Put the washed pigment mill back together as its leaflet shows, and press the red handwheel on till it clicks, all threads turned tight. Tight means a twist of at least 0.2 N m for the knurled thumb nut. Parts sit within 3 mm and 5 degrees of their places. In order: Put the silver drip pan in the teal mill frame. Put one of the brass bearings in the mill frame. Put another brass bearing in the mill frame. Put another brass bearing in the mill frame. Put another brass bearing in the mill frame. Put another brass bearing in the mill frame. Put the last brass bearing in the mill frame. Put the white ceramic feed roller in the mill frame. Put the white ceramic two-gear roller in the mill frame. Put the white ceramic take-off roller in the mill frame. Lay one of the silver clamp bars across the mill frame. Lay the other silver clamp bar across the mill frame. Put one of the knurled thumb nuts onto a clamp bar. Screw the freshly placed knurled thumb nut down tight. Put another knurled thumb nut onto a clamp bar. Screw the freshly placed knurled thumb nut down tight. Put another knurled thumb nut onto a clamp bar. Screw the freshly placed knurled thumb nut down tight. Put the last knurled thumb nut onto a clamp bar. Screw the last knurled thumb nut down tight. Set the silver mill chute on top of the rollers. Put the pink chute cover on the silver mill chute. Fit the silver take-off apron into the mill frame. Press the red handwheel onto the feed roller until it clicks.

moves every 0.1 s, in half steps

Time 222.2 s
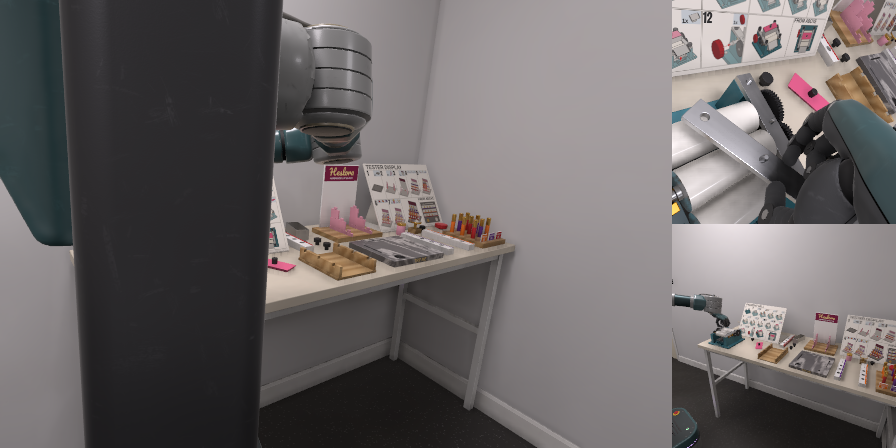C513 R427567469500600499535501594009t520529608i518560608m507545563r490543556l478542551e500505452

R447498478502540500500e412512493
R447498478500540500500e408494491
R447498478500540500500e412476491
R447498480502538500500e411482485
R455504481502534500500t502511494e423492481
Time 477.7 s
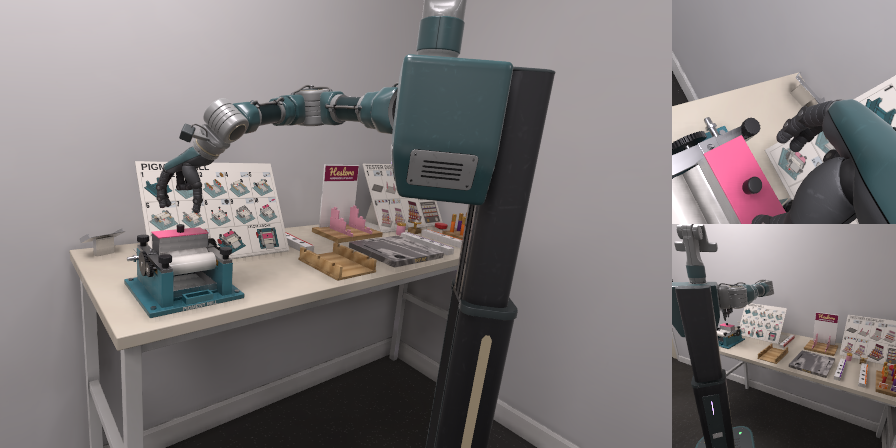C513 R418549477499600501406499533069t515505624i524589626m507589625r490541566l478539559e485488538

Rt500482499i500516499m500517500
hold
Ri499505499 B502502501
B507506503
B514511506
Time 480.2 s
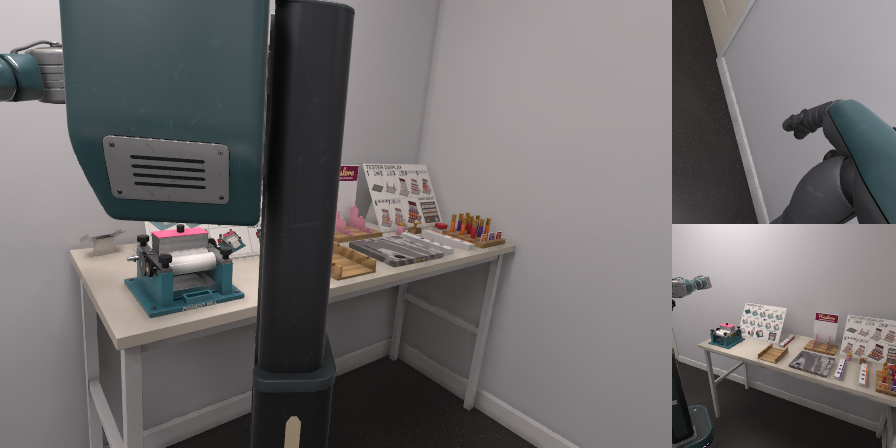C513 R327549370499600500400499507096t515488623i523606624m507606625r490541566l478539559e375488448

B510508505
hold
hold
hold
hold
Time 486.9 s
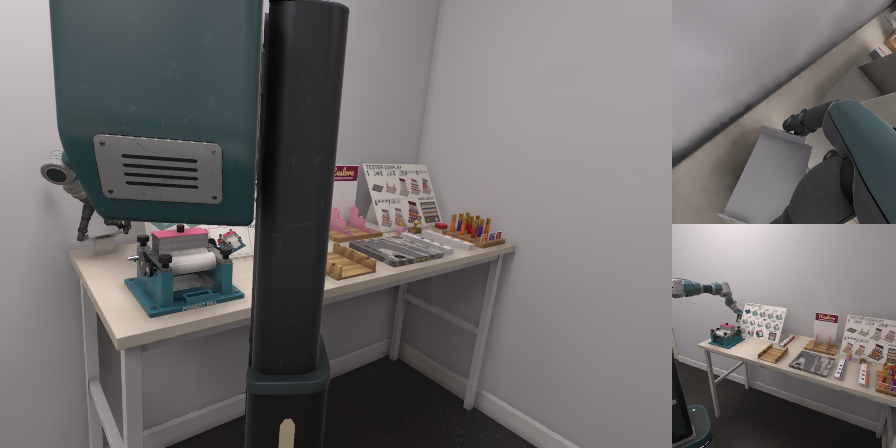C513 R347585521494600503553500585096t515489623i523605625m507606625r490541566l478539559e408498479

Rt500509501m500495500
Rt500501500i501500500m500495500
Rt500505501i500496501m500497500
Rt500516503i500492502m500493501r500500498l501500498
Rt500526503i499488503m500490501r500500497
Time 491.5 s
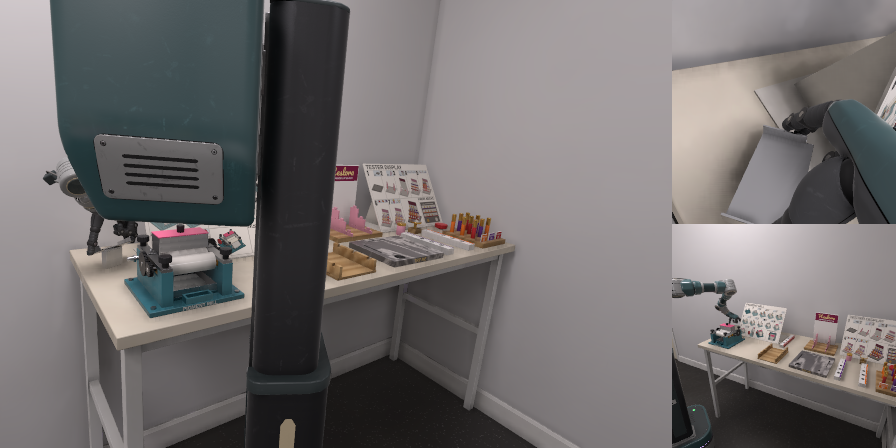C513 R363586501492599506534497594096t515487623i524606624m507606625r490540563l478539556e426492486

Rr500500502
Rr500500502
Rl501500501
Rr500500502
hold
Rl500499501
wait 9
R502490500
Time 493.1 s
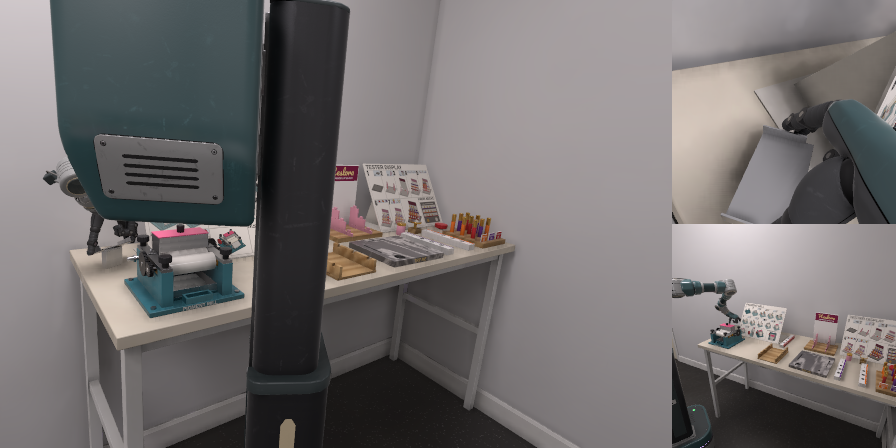C513 R363586501492599506534497594096t515487623i524606624m507606625r490540566l478539559e426492486

R502480500500500498500
R498474500497502494500
R494476503495502489500
R487480506492500481500
R483486506489500475500
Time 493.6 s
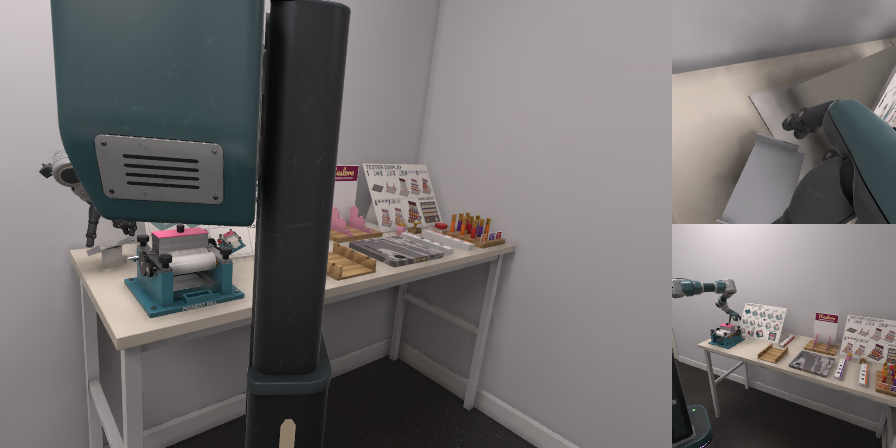C513 R362581502500600502534498594096t515487623i524606624m507606625r490540566l478539559e425492486

R481492508488502471500
R483498508488502471500e445508481
R485498506491500477500e449506480
R490496503494500485500
R498498500497500490500
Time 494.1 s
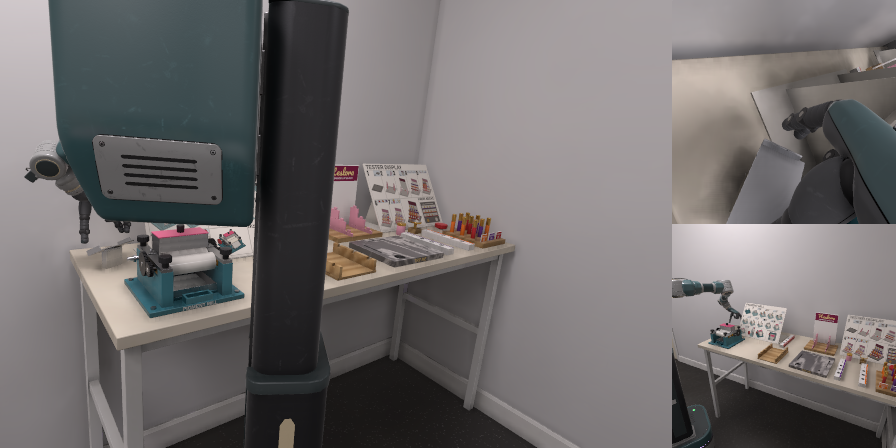C513 R358580504521597493534500594096t515487623i524606624m507606625r490540566l478539559e414494482

hold
R504498500500500500500
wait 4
R502498498
hold
hold
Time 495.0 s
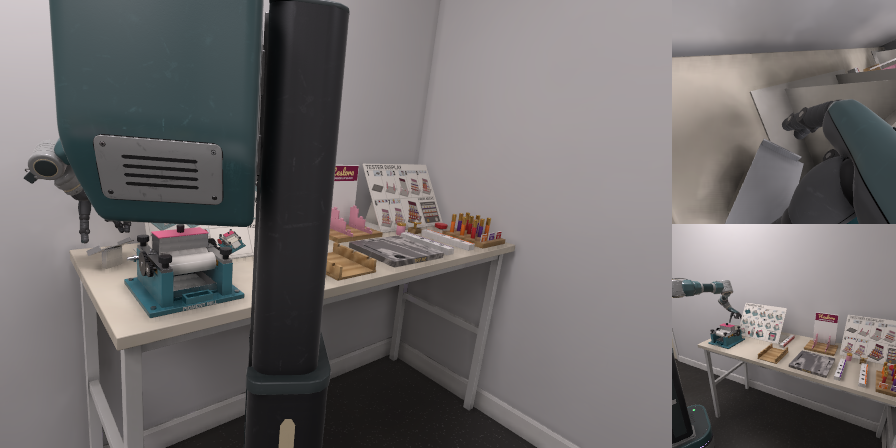C513 R358580504523597492534500594096t515487623i524606624m507606625r490540566l478539559e413494481

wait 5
R503508496
R505518495
R505524495
R504522498
R502522498
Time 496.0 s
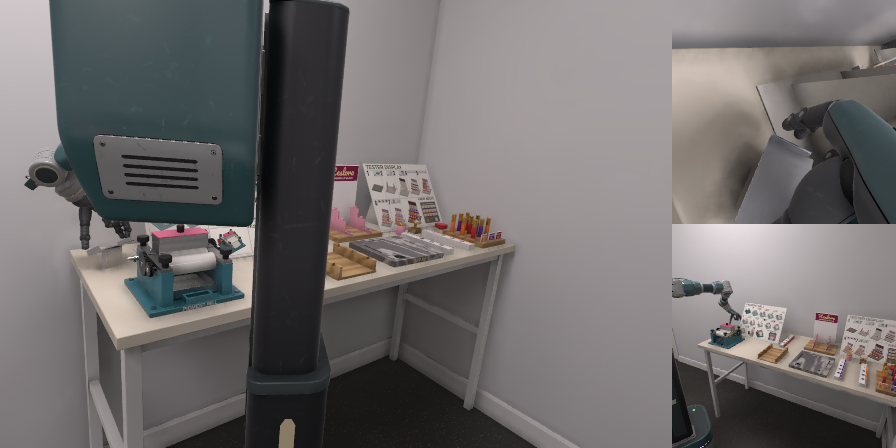C513 R359584503523597492534500594096t515487623i524606624m507606625r490540566l478539559e411495481

R502520498
R504516498
R504510498
hold
hold
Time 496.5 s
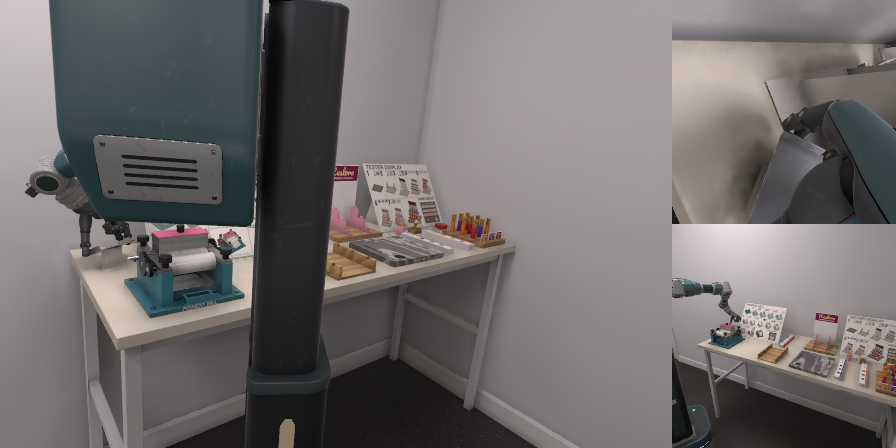C513 R359588503523597492534500594096t515488623i524606624m507606625r490540566l478539559e410497480

Rt500508501i500494501m500497500
Rt500510501i500492501m500495500
Rt500509501i500493501m500495500
Rt500502501i500499500m500495500
Rt500505501i499496501m500499500
Rt500515502i499492502m500495501r500501498l501500499
Rt501525502i499488502m500491501r500500497l501500497
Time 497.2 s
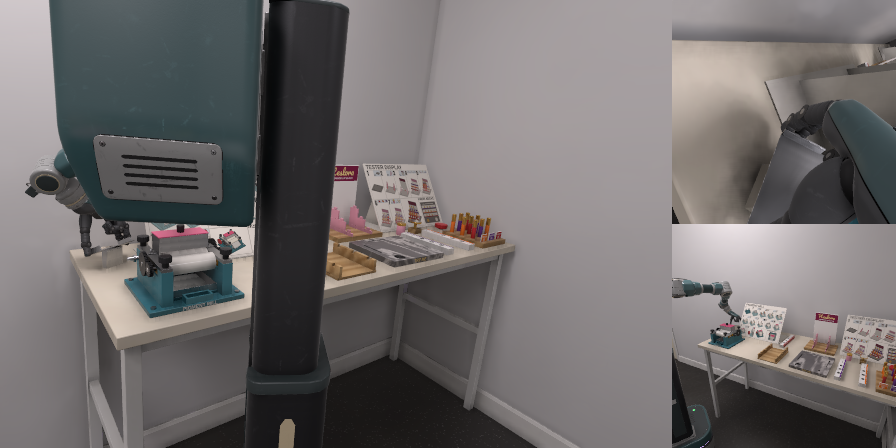C513 R359588503523597492534500594093t515494624i524602625m507602625r490540566l479539559e410497480

Rt501529501i499484503m500487501
Rr500500497l501500497
Rr500500497l501501497
Ri499483503r500500497
Rr500500497l500500498
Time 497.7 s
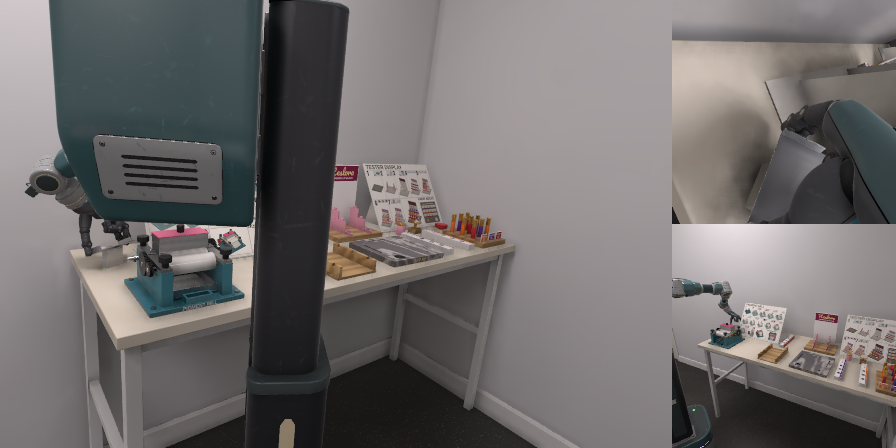C513 R359588503523597492534500594091t515496624i524602625m507602625r490540560l479540554e410497480

Rr500500497l500500498
R502496500
R502482500
R502462498m499487500r500501498l500501499
R502436498
R502416498
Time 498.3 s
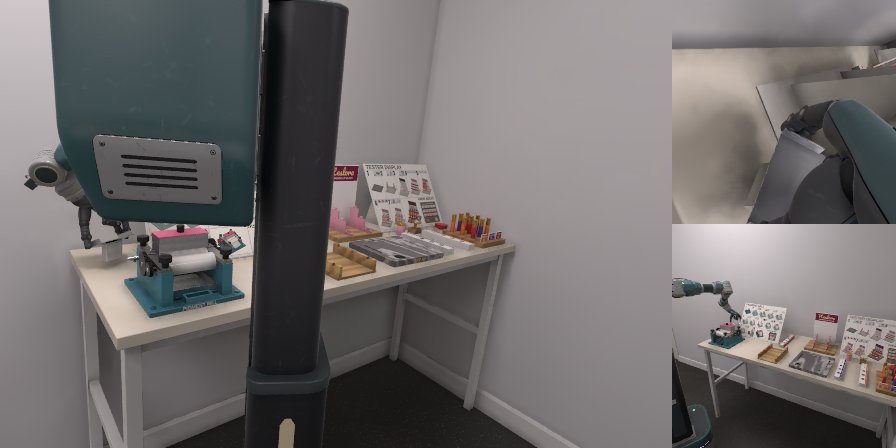C513 R358581504523597492534500594091t515496624i524602625m506602625r491541557l479540552e413495481

R502402498r499501499l500501499
R501396496
R501398494500498500500
R501406490500494500500r500502499
R500424480500488500500
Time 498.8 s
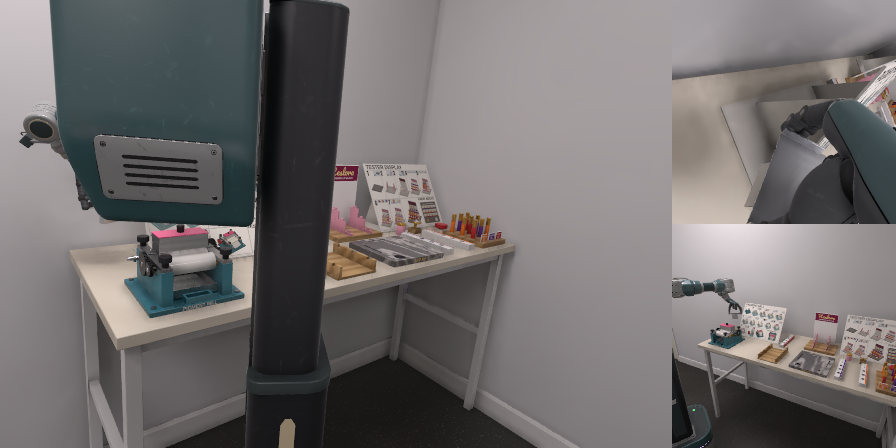C513 R358556503522597493532500595091t515496624i524602625m506602625r490542556l478541551e421490485

R498444468500482498500
R494468454500472498500
R493486444498466498500
R492496438498462498500
R494498438500460498500
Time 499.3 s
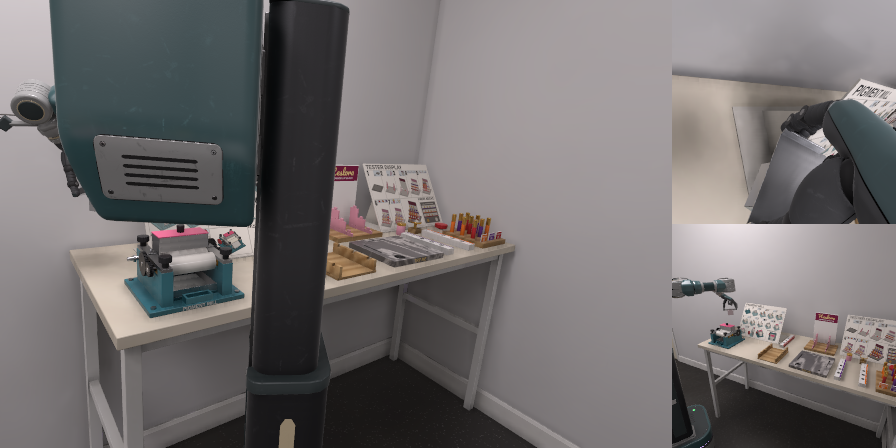C513 R357549492524597498507500600091t515496624i524602625m506602625r490543556l478541551e423489486

R494498438500460500500
R494498436498460500500
R494498436498460500500
R494498436500460498500
R492498436500460498500
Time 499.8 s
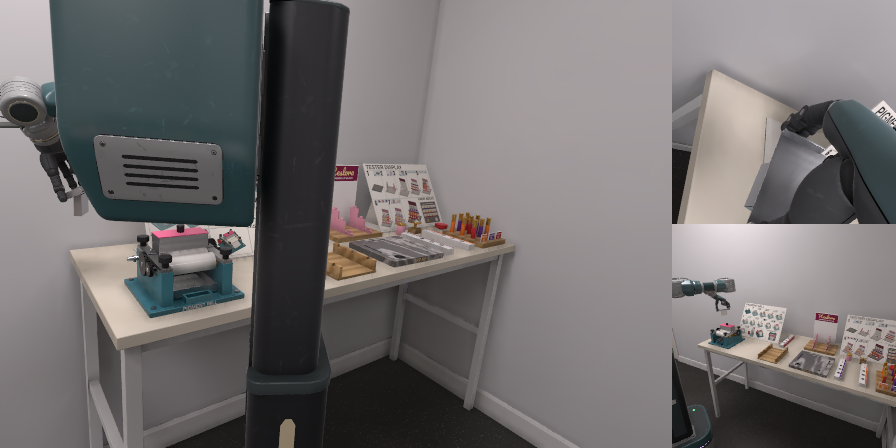C513 R355549476524597507471500596091t515496624i524602625m506602625r490543556l478541551e424489486

R492498436500460500500
R494498436500460500500
R496500438500460500500
R496500438500460498500
R494498438498460498500t499527501e490494499
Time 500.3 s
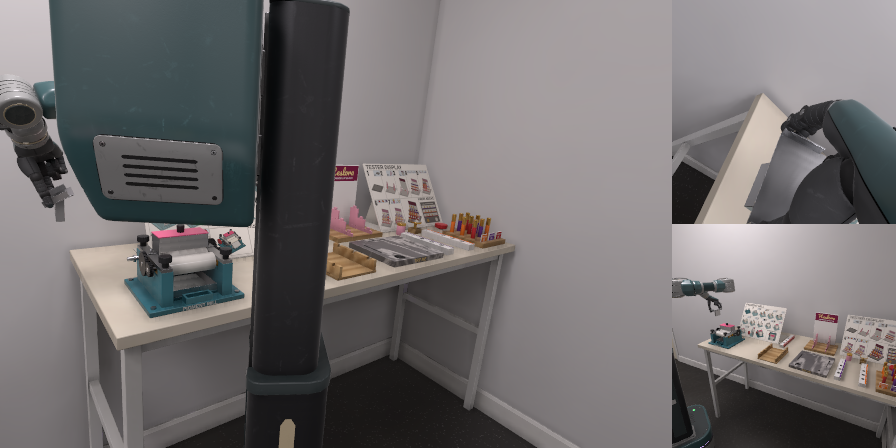C513 R353549462521597515442499581091t515496624i524602625m506602625r490543556l478541551e421490485

R494498436498460500500e490494499
R494498436500460500500e490498499
R494498436500460500500e490502497
R494498438500460500500e490500497
R496498438500460500500e488498498
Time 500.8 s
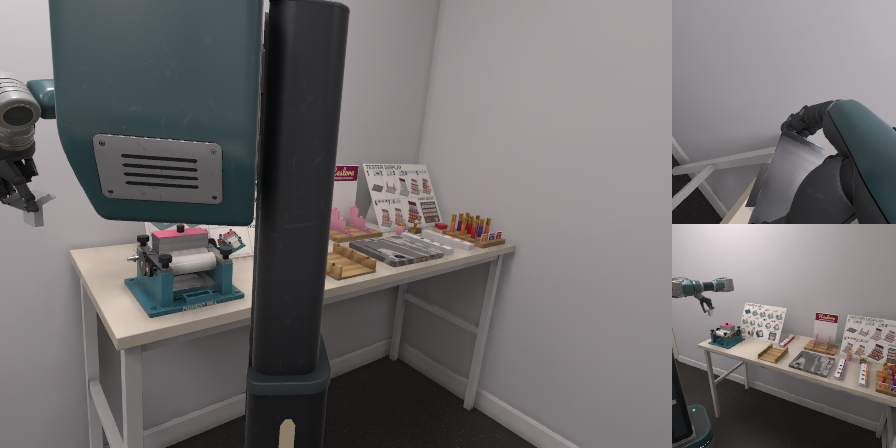C513 R350549445514597522415500552091t514496624i524602625m506602625r490543556l478541551e418489484

R496498438500460500500
R494498438500460500500t502527501
R494500438500460500500
R496498436500460500500
R496498438500460500500
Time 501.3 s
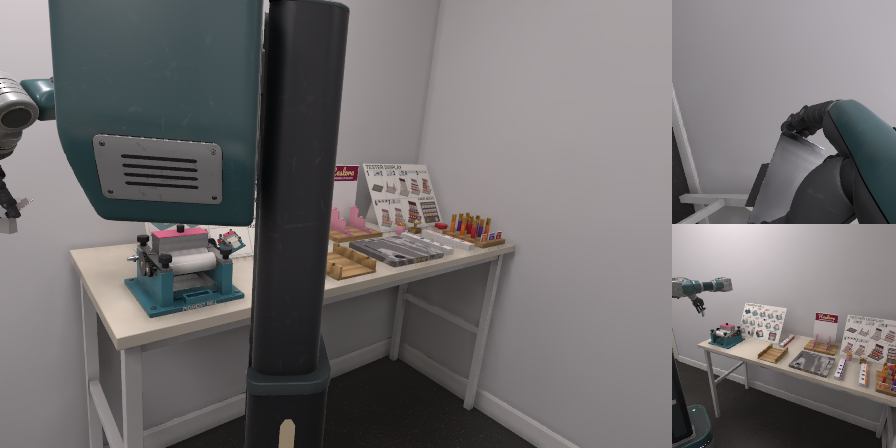C513 R348549431506596526402500522091t515496624i524602625m506602625r490543556l478541551e413489482

R496498438500460500500
R494498438500460500500
R494498438500460500500
R497498440500460500500e483496492
R497498440500460500500e483494492
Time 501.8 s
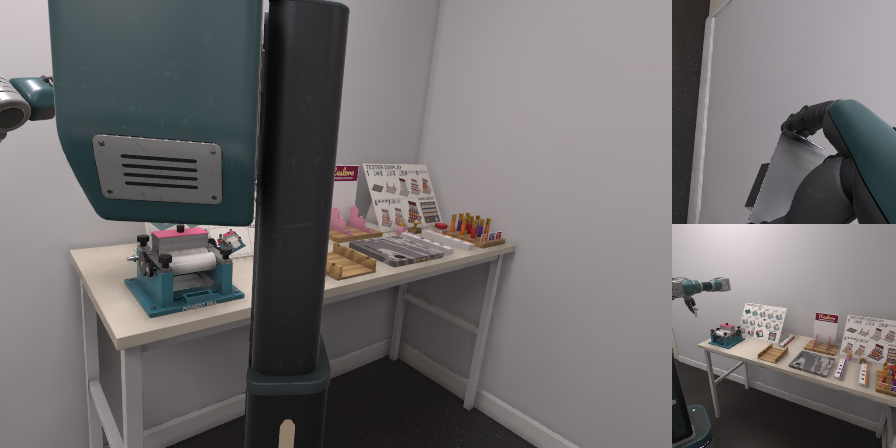C513 R346549414495596527402500482091t515496624i524602625m506602625r490543556l478541551e408489479

R497498440500460500500e481494490
R494500438500460500500
R495498440500460500500
R497498444500462500500
R498498450500466500500
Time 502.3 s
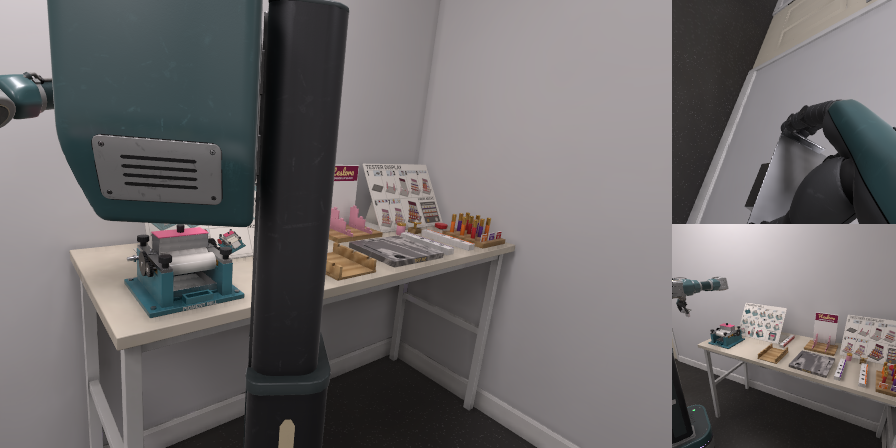C513 R343549399486596524414500449091t515496624i524602625m506602625r490543556l478541551e401488475

R499498458498474502500
R498498470498480502500
R500498484
R501498494500496500500
hold
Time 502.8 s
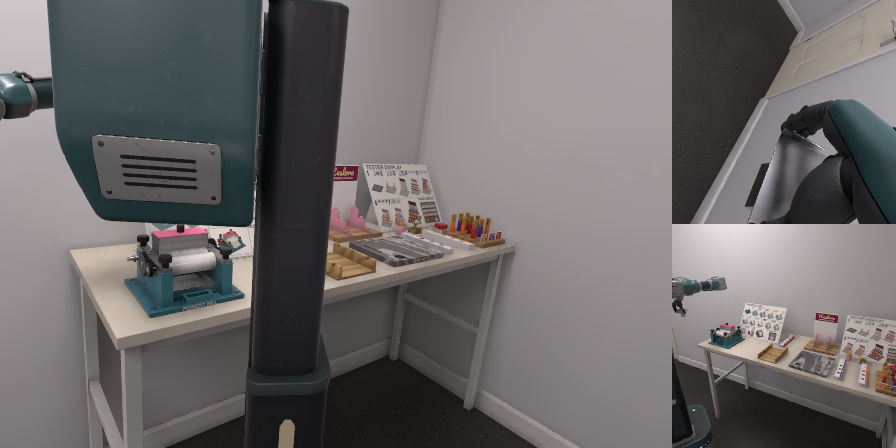C513 R342549392482596521423500436091t515496624i524602625m506602625r490543556l478541551e399489474

hold
B499500500
B495498500
B488496500
B479492500
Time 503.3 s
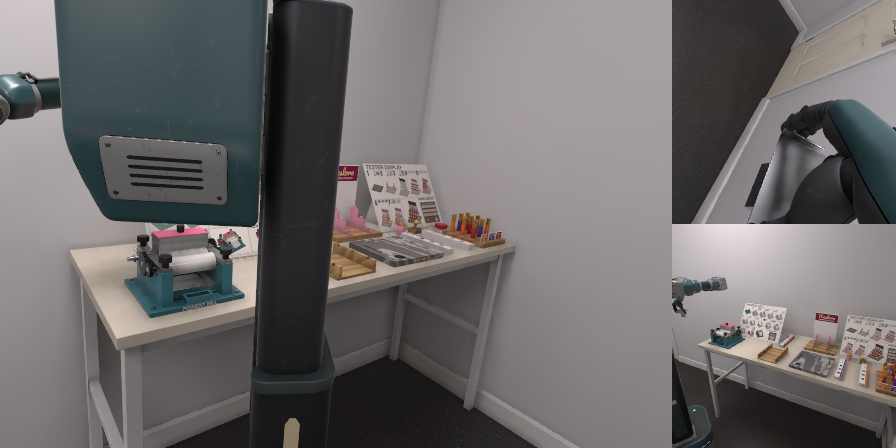C513 R345549393482596521423500436091t515496624i524602625m506602625r490543556l478541551e401489475

B470489500
B461486500
B454484500
B448482501
B443480501
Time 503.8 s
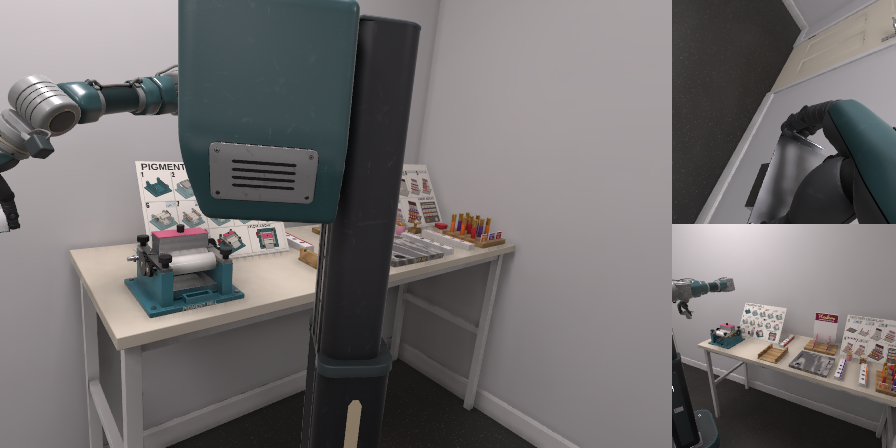C513 R363549404482596521423500436091t515496624i524602625m506602625r490543556l478541551e420489485

B438478501
B435476500
B432476500
B431475500
B431476501
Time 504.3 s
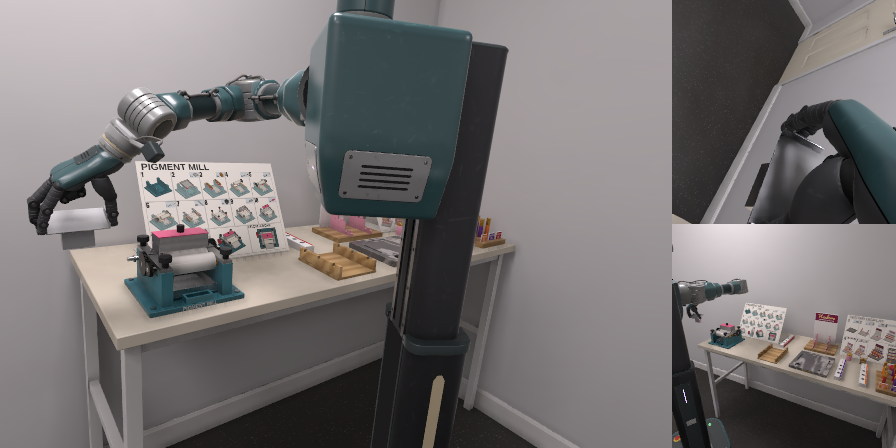C513 R398549423482596521423500436091t515496624i524602625m506602625r490543556l478541551e451489503

B433476501
B435477501
B439478500
B443480500
B449482500
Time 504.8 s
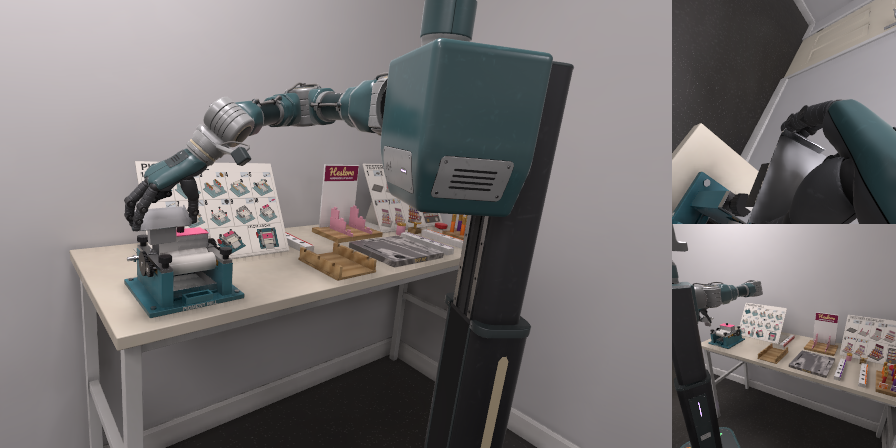C513 R425549438482596521423499436091t515496624i524602625m506602625r490543556l478541551e481489520

B455484501
B463486501
B470489500
B479493500
B488496500
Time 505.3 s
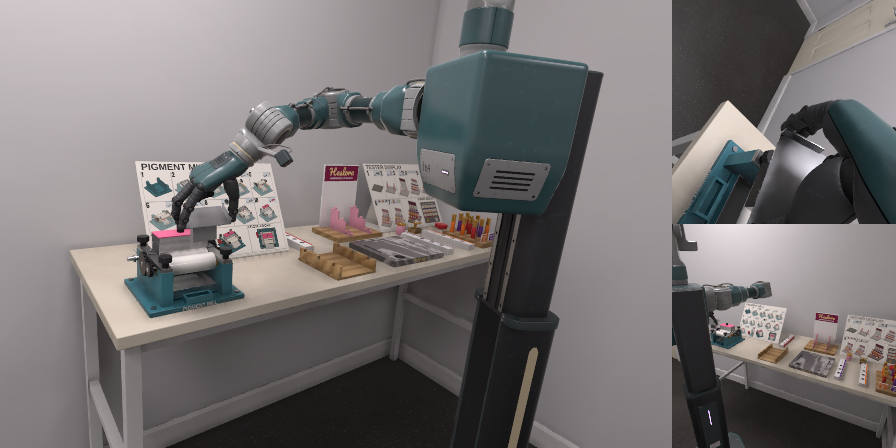C513 R443549448482596521423499436091t515496624i524602625m506602625r490543556l478541551e498489529

hold
hold
hold
hold
hold
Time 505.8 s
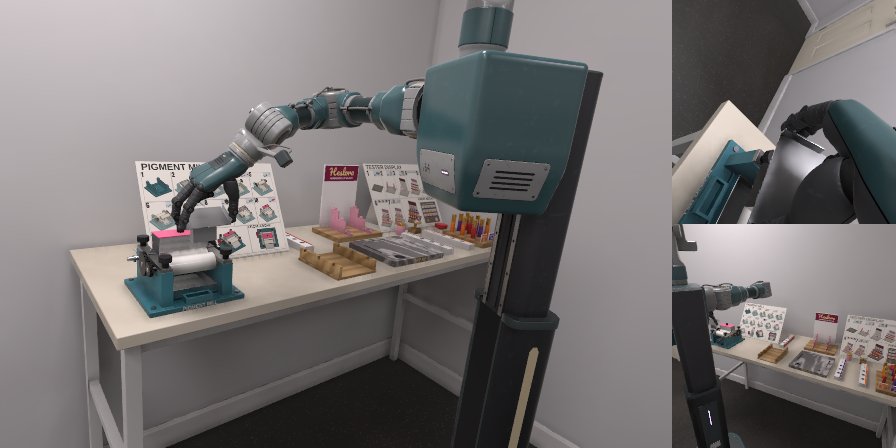C513 R443549448482596521423500436091t515496624i524602625m506602625r490543556l478541551e499489530

hold
hold
hold
R503510496
R503526494
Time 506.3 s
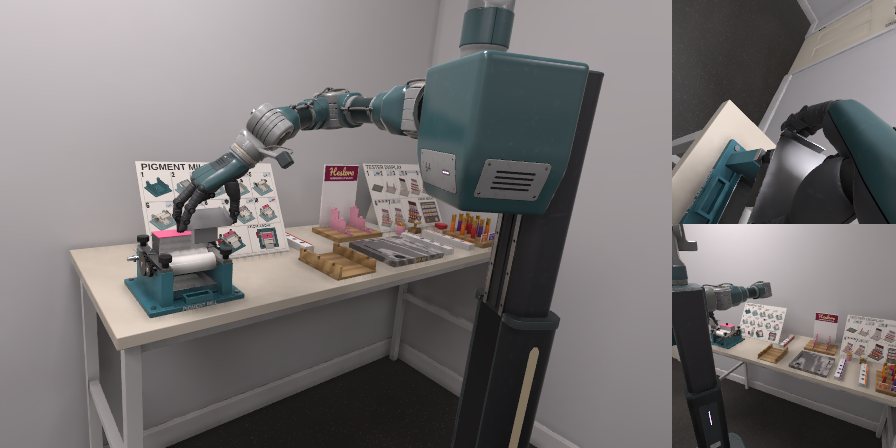C513 R443549448482596521423500436091t515496624i524602625m506602625r490543556l478541551e499489530

R505546493502500500500
R503560494
R503574496
R504580498
R506578499
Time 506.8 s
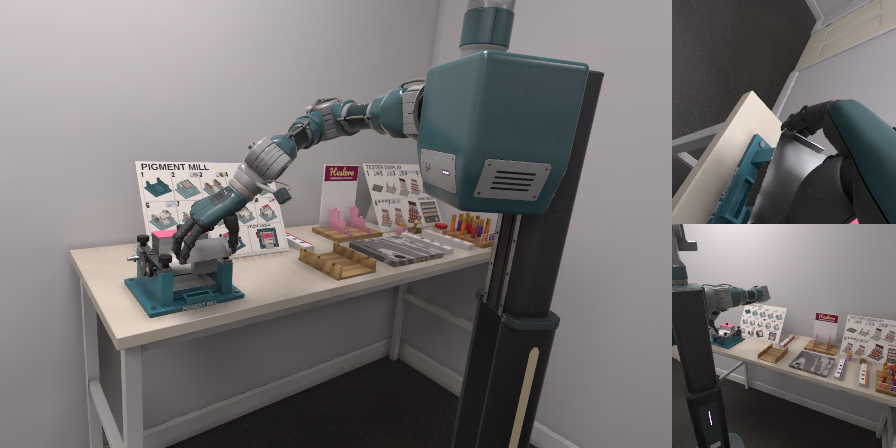C513 R443566447482596522423500436091t515496624i524602625m506602625r490543556l478541551e496496527

R506570499500498502500e493524491
R504556500
R502540498
R502520498
hold
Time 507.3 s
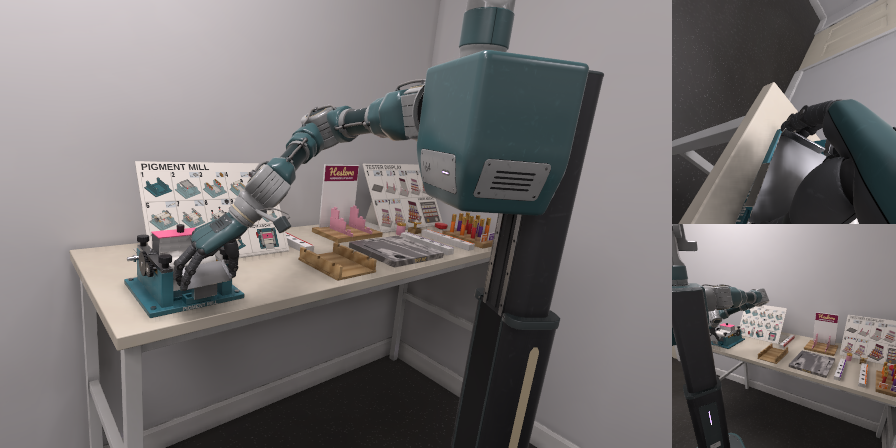C513 R443579447482596522424500435091t515496624i524602625m506602625r490543556l478541551e494501525

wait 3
R502498498
hold
R501498496
hold
R502498498
hold
hold
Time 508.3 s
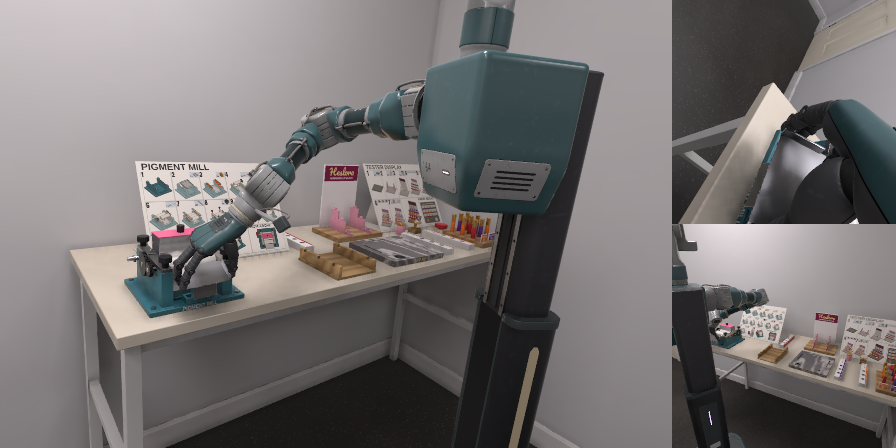C513 R443579447482596522424500435091t515496624i524602625m506602625r490543556l478541551e494501525

R495498511496502500500
R489500522494502501500
R483502526494502501500
R485502522
R486502518
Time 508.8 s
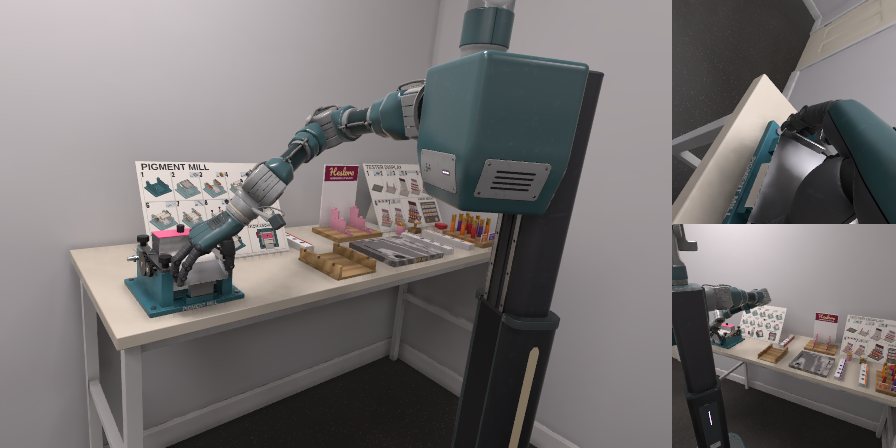C513 R440580452482597518423497436091t515496624i524602625m506602625r490543556l478541551e497500528

R489502511
R495502505
hold
hold
R500502500
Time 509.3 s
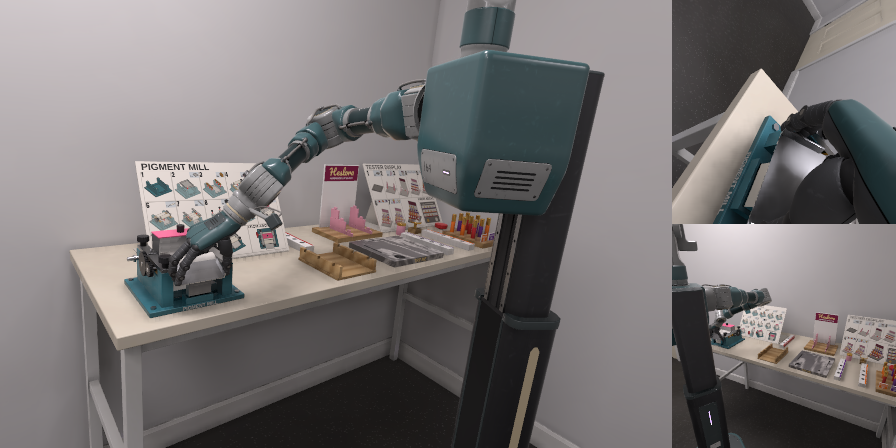C513 R438580453481597518423497436091t515496624i524602625m507601625r490543556l478541551e498500528

R500504500502502500500
R500504498
R500504498
R500506500
R500506500
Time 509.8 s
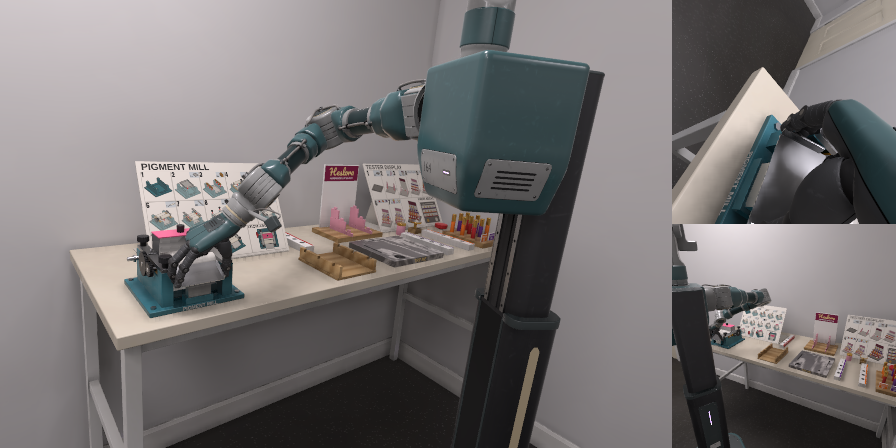C513 R438582453482596519423498436091t515496624i524601625m507601625r490543556l478541551e497501527

R502506500
R502506500
R502506500
R502506500t502526501i498483502
R502506500
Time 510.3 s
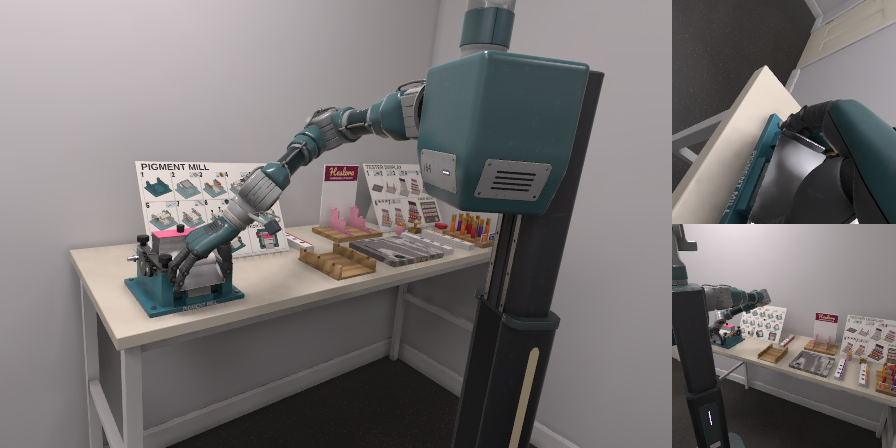C513 R438583453482596519423498436091t515496624i524601625m507601625r490543556l478541551e497501527

R502506500
R502504500
hold
hold
R502502500t500513502i500492502m499494501
Rt500501500i500500501m500500501
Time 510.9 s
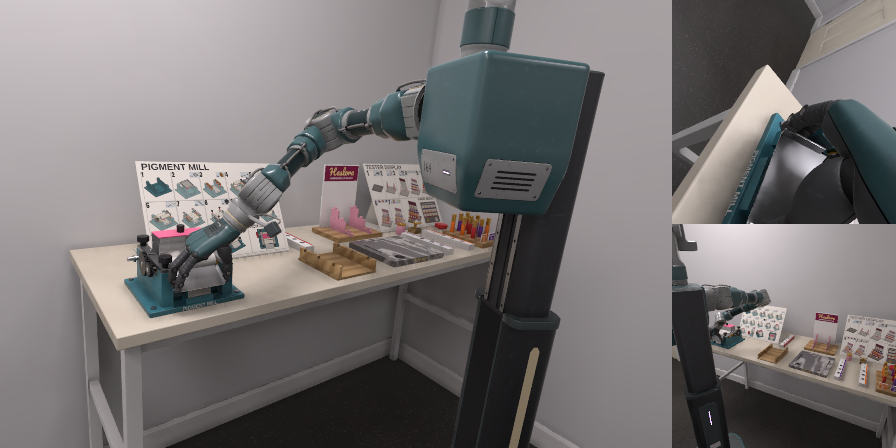C513 R438584453481596519423498436092t516494624i524602625m507601625r490543556l478541551e497502527

Rt500499500i500501500m500501500
Rt500499500i500501500m500502500
Rt500498500i500501500m500502500
Rt500498500i500502500m499503500
R502500500t500494499i499503499m499504500r500499504l500500502
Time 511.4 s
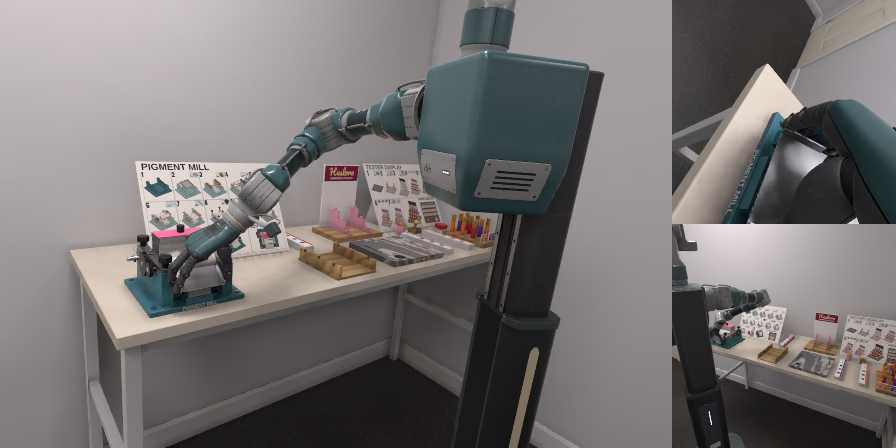C513 R438584453482596519423498437096t515491624i524606624m508604625r490543556l478541551e497502527

Rt500496499l500499503
Rm498503500r500498507l501498506
hold
Rm498502499r500501503l500500503
Ri500501500m498502499r500500502l500500502
Rm497501500r500500502l500500502
